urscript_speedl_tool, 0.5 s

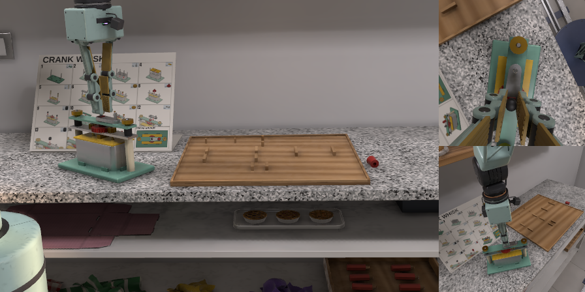R -309 314 1548, 0 100 0, -63 0 -77, 17. Base. Camera 492, -1 27 96, 100 3 0

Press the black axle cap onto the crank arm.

speedl(in_tool([0.000, 0.001, 0.024, 0.00, 0.00, 0.00]), a=5)
rq_move(255)
set_base([0.000, 0.000, 0.000])
